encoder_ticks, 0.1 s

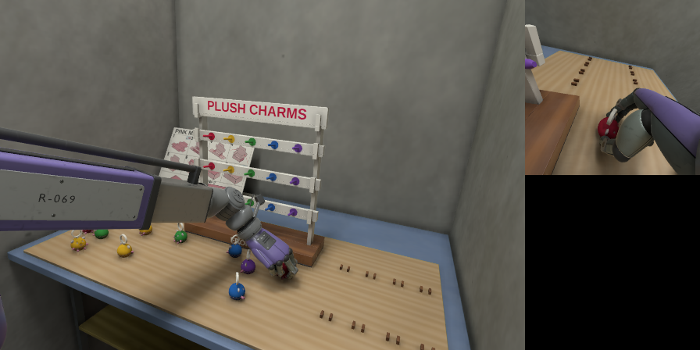R joints 8 70 124 -47 -59 124, 684 -212 34, 41 -9 -91, -22 -98 0, 32, tips 15 24 122, 24 72 123, 7 70 123, -8 29 71, -16 30 60. Torso joints 695. Base. Camera 16 -500 515, 84 46 -30, 49 -87 4
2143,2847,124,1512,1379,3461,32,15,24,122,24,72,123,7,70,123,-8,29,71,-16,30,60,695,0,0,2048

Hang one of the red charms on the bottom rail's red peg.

2132,2868,115,1518,1363,3439,17,15,33,120,24,67,122,7,66,122,-8,28,67,-16,30,58,695,0,0,2048
